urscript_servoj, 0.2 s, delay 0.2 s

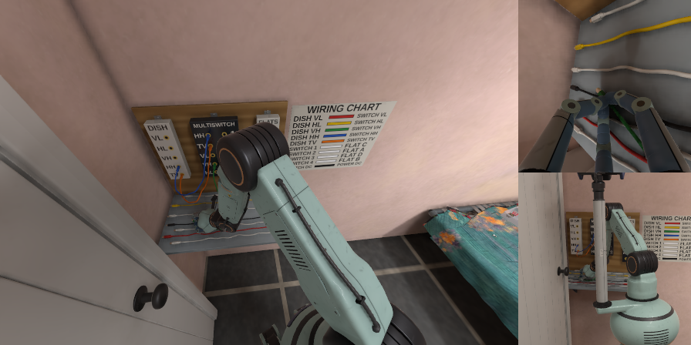R joints -17 42 118 153 38 4, 529 251 862, 59 50 -64, -47 -43 -77, 0, tips 0 -2 143, 9 3 145, -9 3 146. Torso joints 288. Base. Head -25 43. Camera 47 175 1544, 66 -31 -69, -42 -91 0
servoj([-0.2958, 0.7397, 2.0605, 2.6662, 0.6639, 0.0640])
rq_move(255)
set_thumb([0.000, -0.002, 0.143])
set_index([0.009, 0.003, 0.145])
set_middle([-0.009, 0.003, 0.146])
set_torso([0.288])
set_base([0.000, 0.000, 0.0000])
set_head([-0.4339, 0.7587])

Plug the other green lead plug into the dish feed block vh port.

servoj([-0.3058, 0.6881, 2.0947, 2.6577, 0.6404, 0.0963])
rq_move(190)
set_thumb([0.000, 0.020, 0.126])
set_index([-0.024, -0.014, 0.114])
set_middle([0.026, -0.015, 0.112])
